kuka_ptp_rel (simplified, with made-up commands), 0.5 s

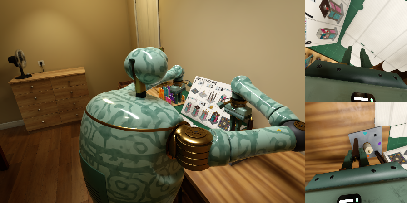R joints 99 41 -74 106 142 -132 -49, 484 -186 180, -2 1 -100, 30 95 0, 20. L joints 94 31 -67 60 121 -129 -15, 638 282 142, 1 0 -100, -100 -6 -1, 26. Torso joints 258. Base. Camera -297 -507 660, 61 69 -39, 73 -68 -6

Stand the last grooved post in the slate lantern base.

R: PTP_REL {A1 5.52, A2 -0.36, A3 -1.73, A4 -1.47, A5 5.09, A6 -1.00, A7 2.54}
R: GRIP(34.4)
L: PTP_REL {A1 -0.02, A2 0.05, A3 0.00, A4 0.09, A5 0.02, A6 0.01, A7 0.04}
